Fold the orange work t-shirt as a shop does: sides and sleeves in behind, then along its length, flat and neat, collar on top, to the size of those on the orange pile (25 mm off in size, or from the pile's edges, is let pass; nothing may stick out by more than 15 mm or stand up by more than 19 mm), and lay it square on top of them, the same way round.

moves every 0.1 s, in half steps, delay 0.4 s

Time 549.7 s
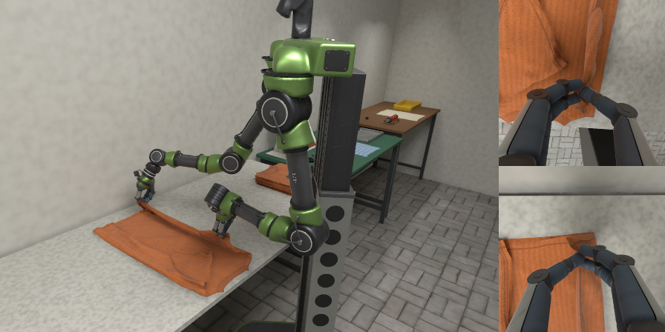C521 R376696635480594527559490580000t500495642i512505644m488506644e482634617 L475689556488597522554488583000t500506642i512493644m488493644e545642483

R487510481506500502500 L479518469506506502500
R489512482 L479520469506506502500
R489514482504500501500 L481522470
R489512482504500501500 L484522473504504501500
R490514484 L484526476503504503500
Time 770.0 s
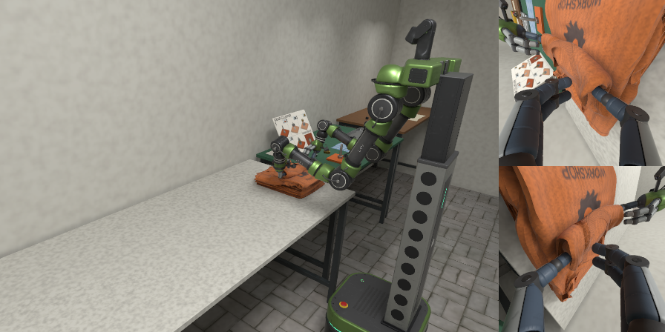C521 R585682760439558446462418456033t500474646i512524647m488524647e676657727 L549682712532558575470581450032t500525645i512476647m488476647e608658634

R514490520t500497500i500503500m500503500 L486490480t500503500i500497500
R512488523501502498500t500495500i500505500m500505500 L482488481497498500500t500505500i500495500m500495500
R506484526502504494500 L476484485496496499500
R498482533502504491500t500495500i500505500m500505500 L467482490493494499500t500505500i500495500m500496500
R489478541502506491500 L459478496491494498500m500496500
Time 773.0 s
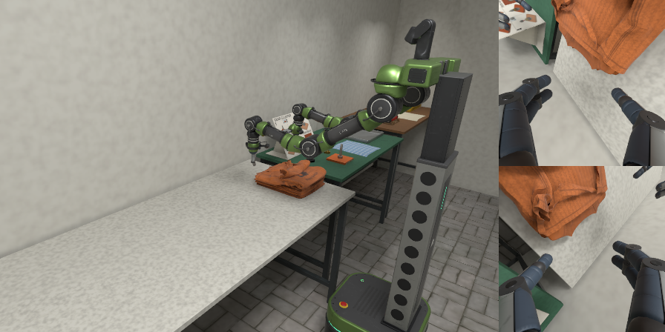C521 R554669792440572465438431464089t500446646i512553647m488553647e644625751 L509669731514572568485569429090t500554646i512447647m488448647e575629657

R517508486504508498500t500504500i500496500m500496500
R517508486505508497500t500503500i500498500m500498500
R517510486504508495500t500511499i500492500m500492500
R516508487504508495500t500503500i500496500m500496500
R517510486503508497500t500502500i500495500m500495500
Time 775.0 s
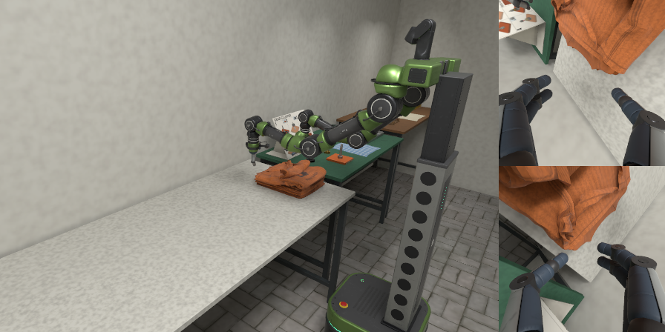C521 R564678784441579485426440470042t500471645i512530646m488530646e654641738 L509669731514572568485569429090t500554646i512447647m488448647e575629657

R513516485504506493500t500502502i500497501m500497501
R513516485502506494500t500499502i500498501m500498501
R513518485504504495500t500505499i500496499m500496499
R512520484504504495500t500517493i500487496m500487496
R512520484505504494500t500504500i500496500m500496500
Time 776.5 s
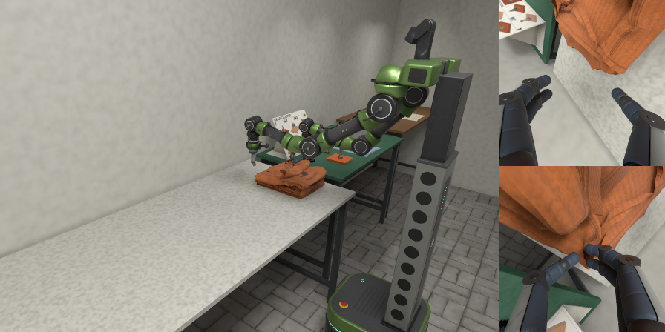C521 R571690775451587497416451474003t500491643i512511645m488511645e658648730 L509669731514572568485569429090t500554646i512447647m488448647e575629657

Rt500497501
hold
hold
hold
R501500498
R500504497
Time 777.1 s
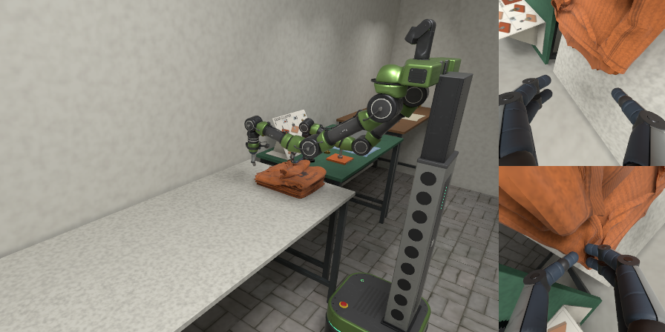C521 R571691775451587497416451474010t500486646i512513647m488513647e658648729 L509669731514572568485569429090t500554646i512447647m488448647e575629657

R498508496502500501500
R495512496
R495512496
R494510498t500501500i500499500m500499500
R491508498
R490506496
R490506496500502500500
R489502498
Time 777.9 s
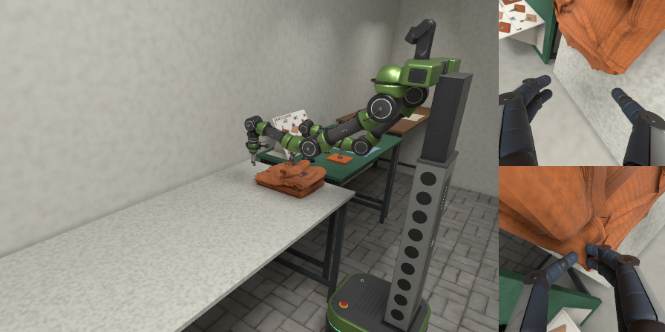C521 R570693775450587497417451474010t500486646i512513647m488513647e658648729 L509669731514572568485569429090t500554646i512447647m488448647e575629657

R487502497
R486500498502500501500
R486502498
R486502498
R486502498
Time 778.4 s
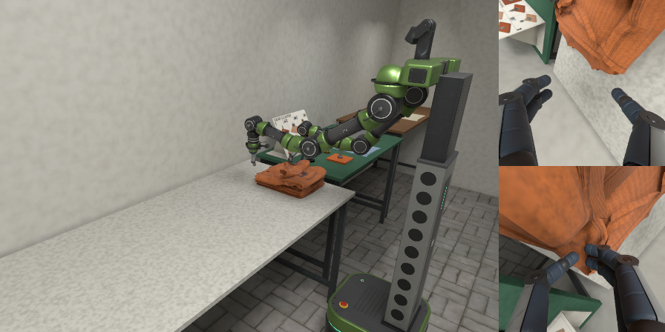C521 R568694774450587497416451475008t500487646i512512647m488512647e656647729 L509669731514572568485569429090t500554646i512447647m488448647e575629657

R486500498500500500500
R486500498
R486500498
R486500498t500499500
R486500498
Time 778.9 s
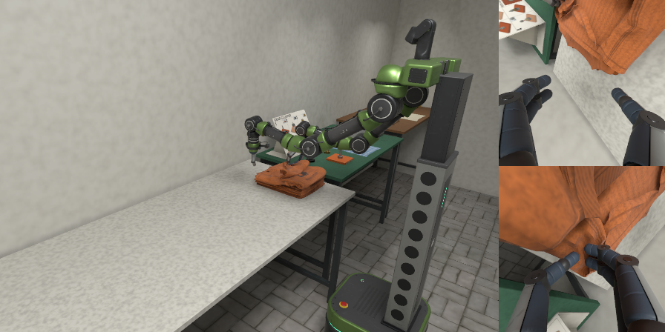C521 R565695774450587498417451474007t500488645i512512647m488512646e654645730 L509669731514572568485569429090t500554646i512447647m488448647e575628657

R486500498
R486500498t500498501
R486502498
R486502498
R486502498
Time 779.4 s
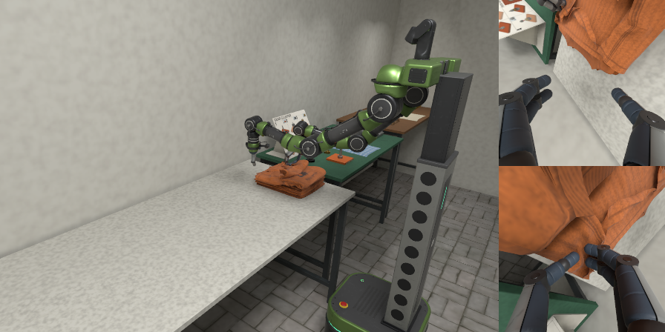C521 R561695774450587498416452474007t500488645i512512647m488512646e651643730 L509669731514572568485569429090t500554646i512447647m488448647e575628657

R501498498
R506500500
hold
hold
R506500500
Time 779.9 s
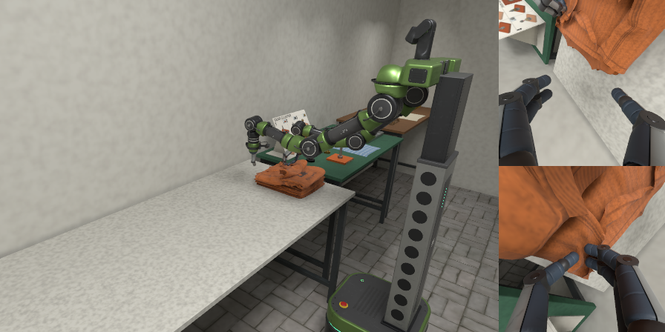C521 R558695774450587498416452474008t500487645i512512647m488512647e649641731 L509669731514572568485569429090t500554646i512447647m488448647e575628657

hold
Rt500497501
hold
hold
Rt500497502
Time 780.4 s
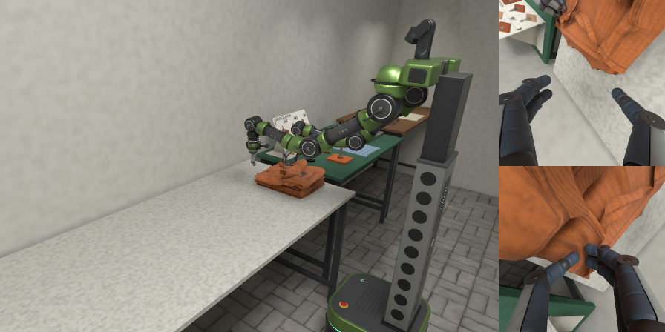C521 R559695774450587498417451474007t500488645i512512647m488512647e649641731 L509669731514572568485569429090t500554646i512447647m488448647e575629657

hold
Rt500496502
Rt500496501
hold
Rt500494501i500501500m500502500
R503494500
R501486498t500493501i500502500m500502500
R501480498t500492501i500502500m500502500
R501476498t500493501i500503500m500502500
R501472498t500496500m500502500
R501472498t500500499i500503500m500503500
R501472498498496499500i500503500m500504500
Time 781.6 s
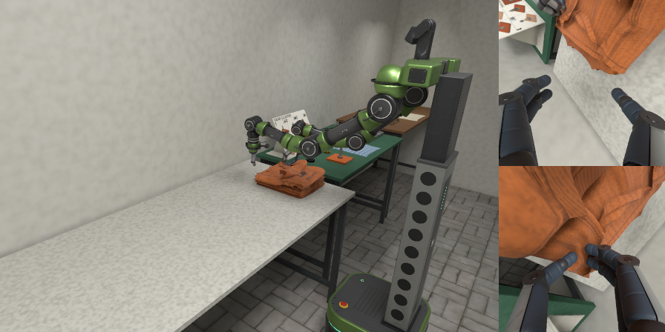C521 R559694774450587498416451474013t500484646i512513647m488513647e650642731 L509669731514572568485569429090t500554646i512447647m488448647e575629657

R500474500497492500500i500504500m500504500
R499474502494488500500t500498500i500504500m500504500
R500474503494486500500t500498500
R500474503494486500500t500496500i500505500m500505500
R499474504494486500500t500498500i500502500m500502500
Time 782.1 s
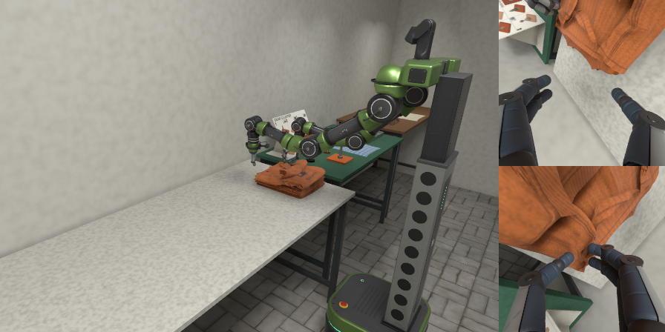C521 R559688773450587497417452474020t500480646i512517647m488517647e649641731 L509669731514572568485569429090t500554646i512447647m488448647e575629657

R496474505494486500500t500495500i500505500m500505500
R496474505494486500500t500498500i500502500m500502500
R495474506494486500500t500494500i500506500m500506500
R495474506494486500500t500498500i500502500m500502500
R493474508494486500500t500494500i500506500m500506500
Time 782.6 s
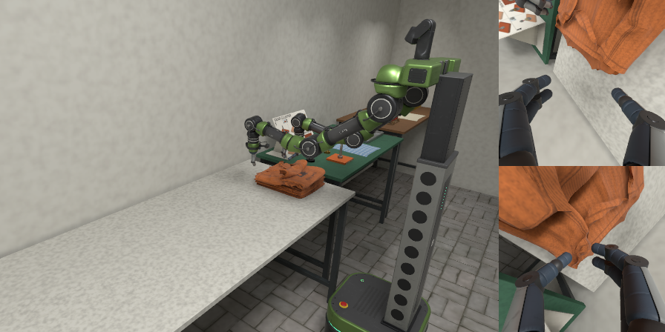C521 R558683774451586489420450468029t500476646i512522647m488522647e647639733 L509669731514572568485569429090t500554646i512447647m488448647e575629657

R493474508494486500500t500498500i500502500m500502500
R493474508494486500500t500494500i500507500m500507500
R493474508494486500500i500505500m500505500
R495480506494490500500
hold
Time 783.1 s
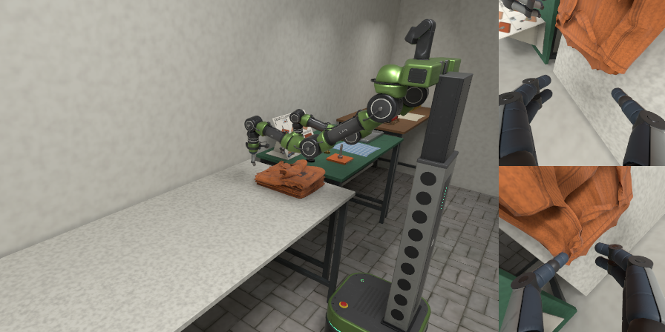C521 R556678775453586479424448461042t500469646i512529647m488529647e644634737 L509669731514572568485569429090t500554646i512447647m488448647e575629657

R502494501
hold
hold
hold
R493500483503498500500t500502500i500498500m500499500 L504496490500502503500t500499500
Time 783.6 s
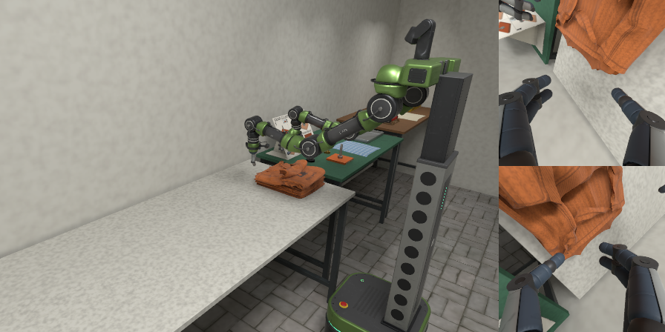C521 R555674777454585474426447458051t500465646i512534647m488534647e642630740 L509669731514572568485569429090t500554646i512447647m488448647e575629657

R485504468504496498500t500506499i500495499m500495499 L504494483500504503500t500493500i500505500m500505500
R478504455505494497500t500503500i500498500m500498500 L505494476500506506500t500497500i500503500m500503500
R478504452507494498500t500509498i500493499m500493499 L505492473500508506500t500493500i500505500m500505500
R477504451507494498500t500502500i500499500m500499500 L505494473500508506500t500482499i500514500m500514500
R478504452507494498500t500506499i500495499m500495499 L505492473500508506500t500496500i500504500m500504500
R477504453505494497500t500498501i500500501m500500501 L507494474500508506500t500499500i500502500m500502500
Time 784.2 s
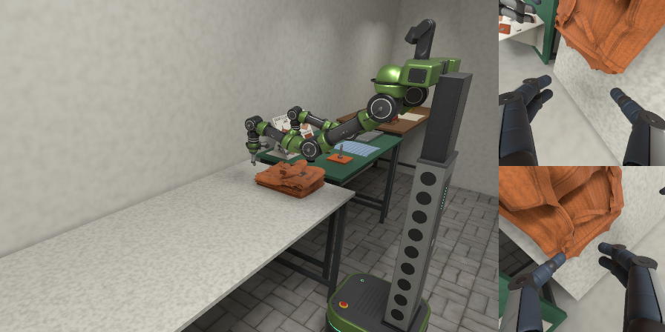C521 R553675774455585474427448456045t500469645i512531646m488531646e641630739 L509668729514572568484569430084t500551646i512449647m488450647e576630657

R478504455505494497500t500499501i500499501m500499501 L507492474500508506500i500501500m500500499
R477504453505494497500 L505492476502508504500i500502500m500501500
R478504452507494498500 L507492474502508504500t500498500i500504500m500503500
R477504453507494498500t500504499i500497499m500497499 L507494474502508504500t500496500i500502500
R478504452507494498500t500503500i500497500m500497500 L507494474500508506500t500489498i500507499m500508499
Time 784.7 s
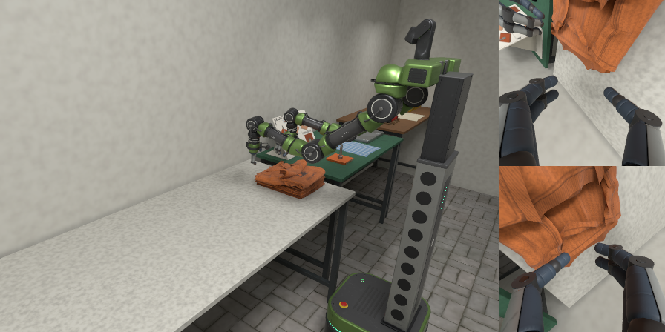C521 R548676764458588476428452451037t500473645i512527646m488528646e638629733 L510668724515573567477568431069t500542646i512456647m488457647e577633654

R478504455505494497500t500506499i500495499m500495499 L505492476500508506500t500497500i500503500m500503500
R480506453505494497500t500502500i500498500m500497500 L505492476500508506500t500488498i500511499m500510499
R478504455505494497500t500505499i500496499m500496499 L505492476500506506500t500501501i500502500m500502500
R478504452507494498500t500500501i500498500m500498500 L505492476500506506500t500495500i500504500m500504500
R478504455507494498500t500503499i500497499m500497499 L507492474500508506500t500502501i500500501m500500501
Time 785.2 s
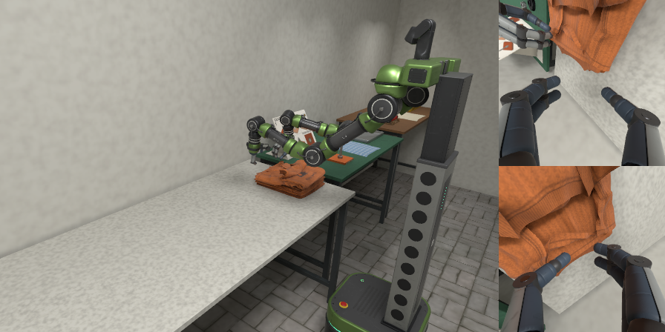C521 R543677754461589478429456445033t500475645i512525647m488525647e634628728 L511666718516573567470568433057t500536645i512462646m488463646e579636650

R480506453507494498500t500500501i500499501m500499501 L507494474500508506500t500498500i500503500m500503500
R478504455504494498500t500504499i500498500m500498500 L507494474500508506500t500496500i500504500m500503500
R480502453504494498500t500501501i500498501m500499501 L507492477500508506500t500497500m500503500
R480504453505494497500t500504499i500497499m500497499 L507492477500508506500t500495499i500504499m500504499
R480502456507494498500t500509497i500493498m500493498 L507492477500506506500t500487497i500511498m500511498
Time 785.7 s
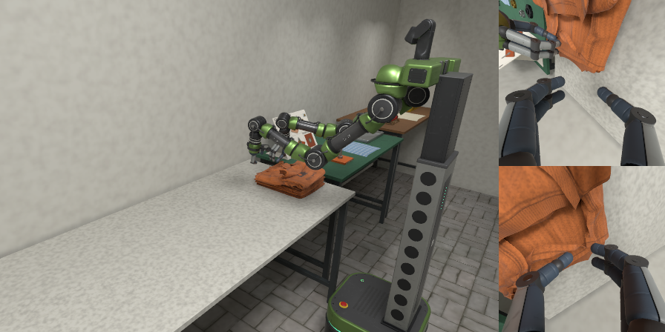C521 R537679745464591481431460440025t500479645i512521646m488521646e630624723 L511665713517573566464567435048t500532645i512467647m488467647e580639648

R488502468t500499500i500500501m500499500 L506496484502504504500t500497500i500503500m500502500
Ri500502501 L505496491t500504501i500498501m500499501
Ri500503501
hold
Li500499500
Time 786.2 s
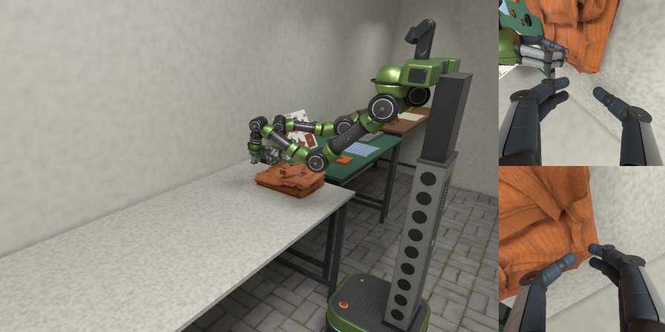C521 R532680735467593483433464436014t500485643i512516645m488516645e625619718 L512664708517574565458566437030t500522644i512476646m488475645e582641645

L503498500
hold
hold
hold
hold
R507502501 L503502500
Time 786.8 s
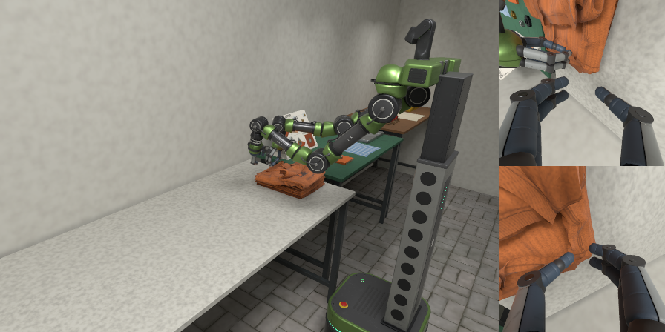C521 R532680734466593483433464435021t500480645i512519647m488518646e624618716 L512664707517573566457566438039t500529645i512472647m488473647e582642644

R507514501e497512503 L503516500e495514503
R506532500e496528502 L503534500e496530502
R504548501e495538503 L503550500e497544503
R503552500e495540503 L502552501e497548503
R503546500e496542502 L503546500e495546503
R504530501e496532502 L504528501e495534503
